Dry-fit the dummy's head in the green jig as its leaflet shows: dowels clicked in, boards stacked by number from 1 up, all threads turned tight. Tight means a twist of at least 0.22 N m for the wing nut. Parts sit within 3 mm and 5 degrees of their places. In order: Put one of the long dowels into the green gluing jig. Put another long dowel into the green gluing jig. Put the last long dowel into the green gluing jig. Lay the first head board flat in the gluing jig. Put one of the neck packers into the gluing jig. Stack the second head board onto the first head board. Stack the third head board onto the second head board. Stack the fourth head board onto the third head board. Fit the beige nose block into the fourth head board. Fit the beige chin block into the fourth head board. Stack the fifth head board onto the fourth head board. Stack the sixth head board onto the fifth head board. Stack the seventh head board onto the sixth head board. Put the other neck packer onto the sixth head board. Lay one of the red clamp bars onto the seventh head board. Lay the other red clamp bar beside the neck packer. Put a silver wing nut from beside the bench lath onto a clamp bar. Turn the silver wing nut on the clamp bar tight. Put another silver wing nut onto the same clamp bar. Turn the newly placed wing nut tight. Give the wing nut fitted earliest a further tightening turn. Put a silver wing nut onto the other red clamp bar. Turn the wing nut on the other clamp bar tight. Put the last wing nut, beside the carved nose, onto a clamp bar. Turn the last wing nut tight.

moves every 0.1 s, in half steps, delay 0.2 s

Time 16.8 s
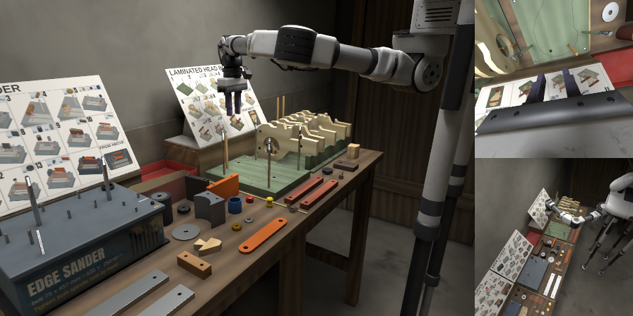C519 R496551539501600500437500422034e534496456

R555490600
R554492602
R554492602
R554492602
R554490602501500503500
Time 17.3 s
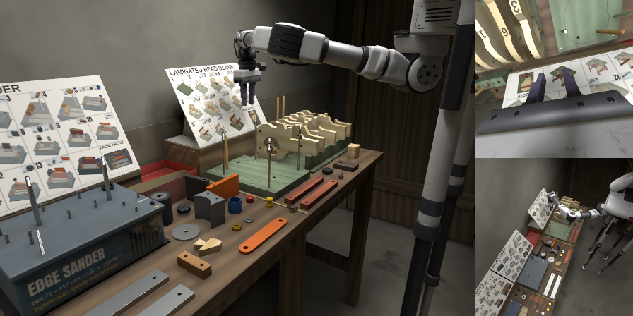C519 R510548564501600499437500422034e532493475

R554492602
R554492602
R557494601
R557496601
R556496603
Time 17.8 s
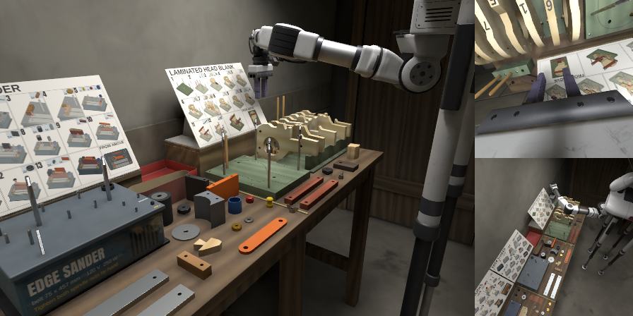C519 R524545590500600500437500422034e535493498

R554496602
R554498602
R553500599
R550500596
R541510574
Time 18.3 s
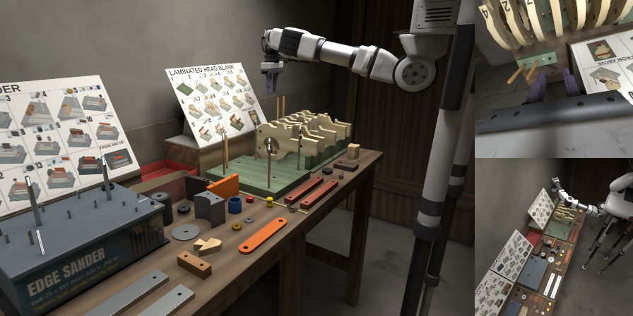C519 R538545616501600499437500422034e545494524

R523526541
R505532513
hold
hold
hold
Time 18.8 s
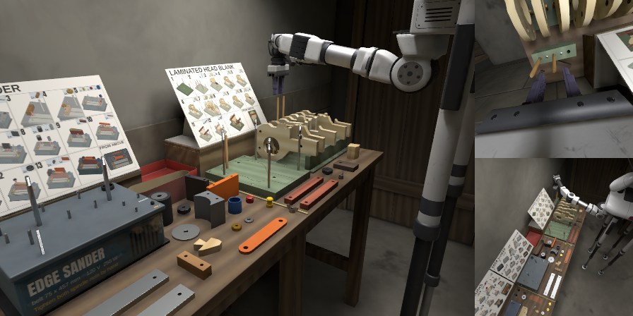C519 R545549629500600500437500422034e556498539

hold
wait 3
R502518501
R502534501
R501546498
R500544500
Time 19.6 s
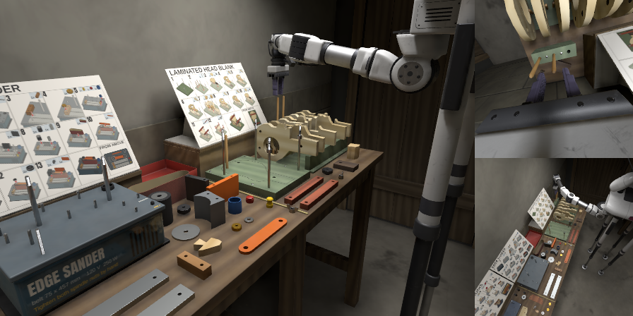C519 R545550629500600500437500422034e555498539

R500542500
R500536500
R500522500
hold
hold
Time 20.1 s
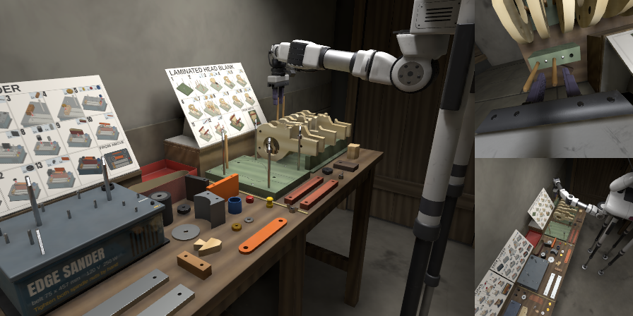C519 R545561629500600500437500422034e554504539

R498500499500500500466
hold
R500500500
hold
hold
hold
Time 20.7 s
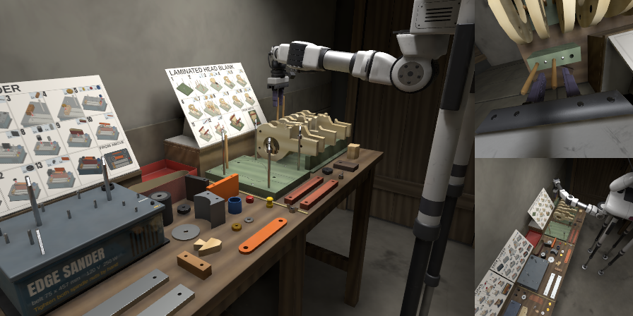C519 R545562629500600500437500422025e554504539

hold
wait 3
R499470497
R493442490
R481426465
R466432436
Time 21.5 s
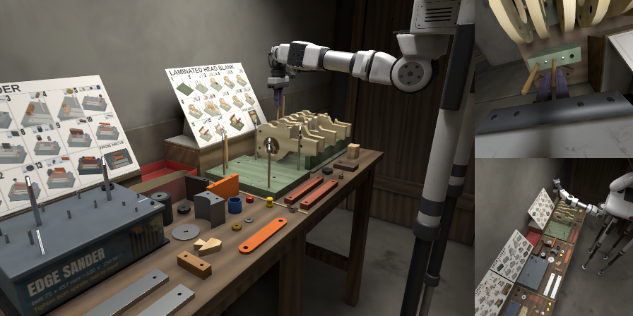C519 R545560629500600500437500422009e554503538

R456438418e452454418
R455444411
R454450408
R452456407
R450472404
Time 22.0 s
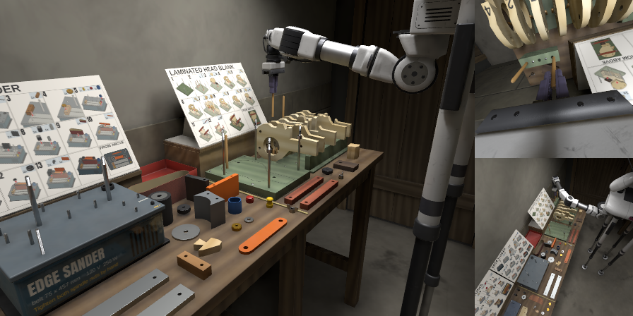C519 R537543613500600501437500422009e545493523

R449488400
R449502397
R446508398
R448512399
R448516399
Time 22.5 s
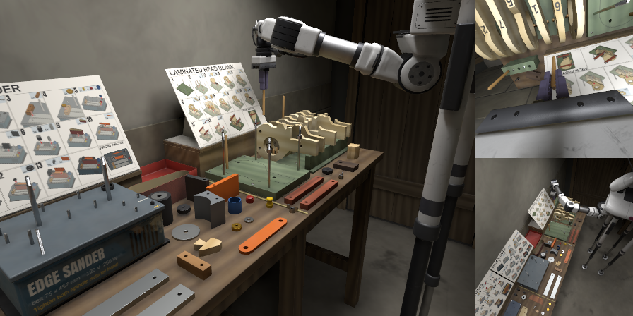C519 R524537588500600500437500422009e536488499

R450524402
R451536405
R455550411
R456560414
R457568416
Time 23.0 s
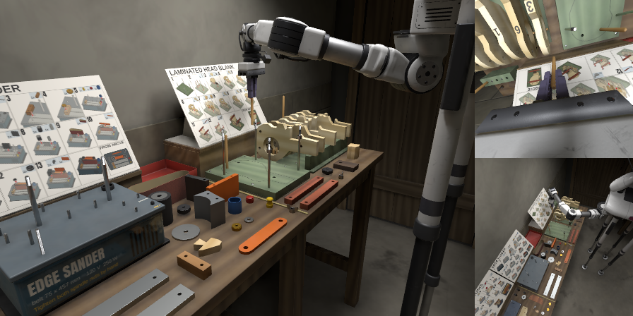C519 R511543563500600500437500422009e533491476

R458570419
R463568428
R469562439
R482556463
R492550483
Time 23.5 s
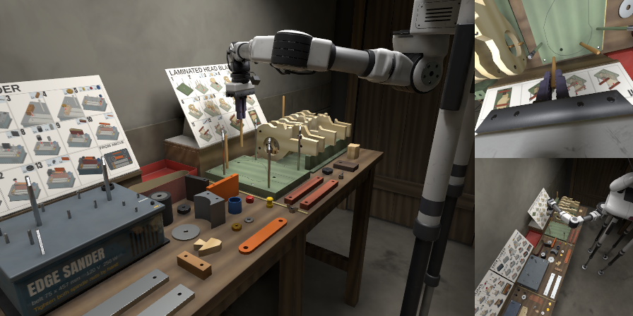C519 R500560542500600500437500422009e533499458

R499532497
hold
hold
hold
hold
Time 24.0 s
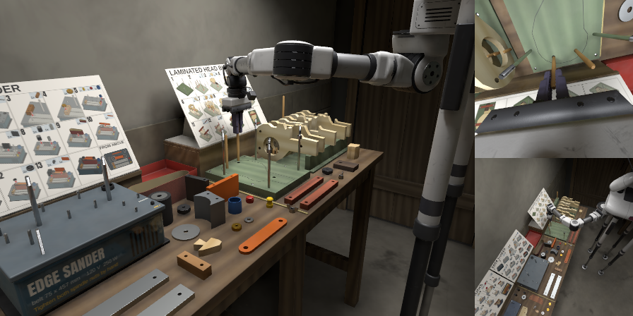C519 R498570537500600500437500422009e533504455

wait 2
R502508501
R504516502
R504522502
R500518500
R500514500
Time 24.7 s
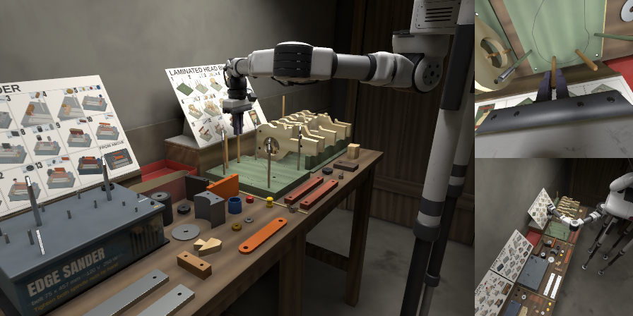C519 R498571538500600500437500422009e533505455

hold
hold
R500508500
R500516500
R500522500
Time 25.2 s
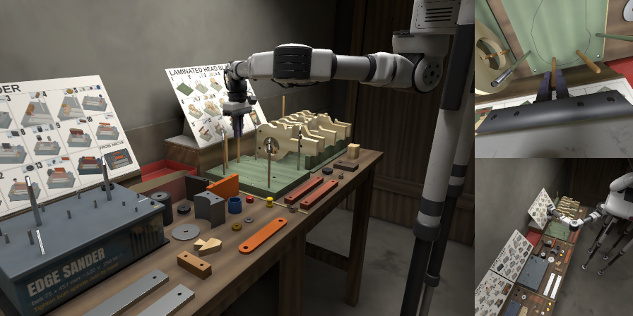C519 R498573538500600499437499422009e533506455

R500524500
R502524501
R502528501
hold
R499516502
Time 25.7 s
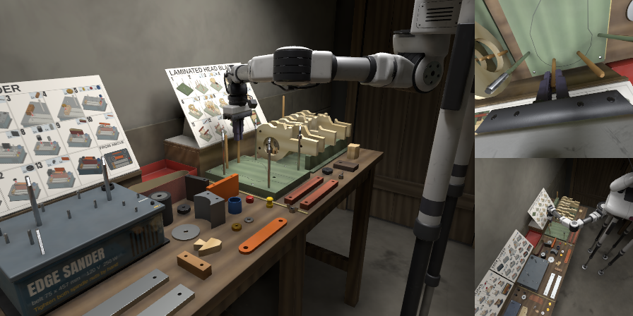C519 R498577537499600500437499422009e533508455

hold
hold
R500504500
R502496501
R502494501
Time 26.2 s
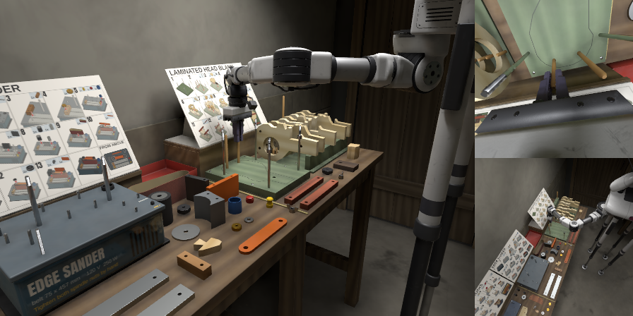C519 R498578538499600499437499422009e533508455

hold
hold
R500494500501500498525
hold
hold
hold
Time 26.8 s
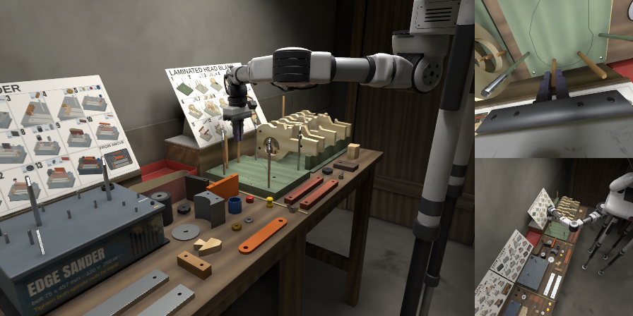C519 R498578538500600499437499422009e533508455

R503496499500500500500
R500502500
R500486500
R500454500
R505424509
